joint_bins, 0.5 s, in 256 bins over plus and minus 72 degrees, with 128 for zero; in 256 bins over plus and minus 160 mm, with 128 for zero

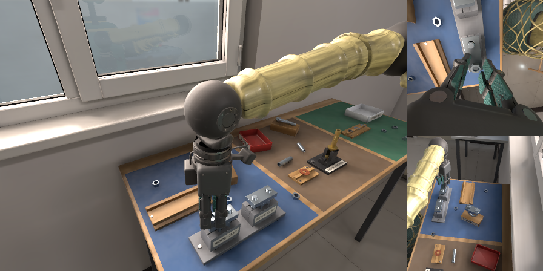R joints 109 20 85 121 -73 -83 -155, 506 108 105, -1 0 -100, -96 29 0, 28. Torso joints 477. Camera 238 228 465, 80 -31 -51, -36 -93 -1

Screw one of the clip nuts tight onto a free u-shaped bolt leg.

136 128 121 128 132 136 203 22 128
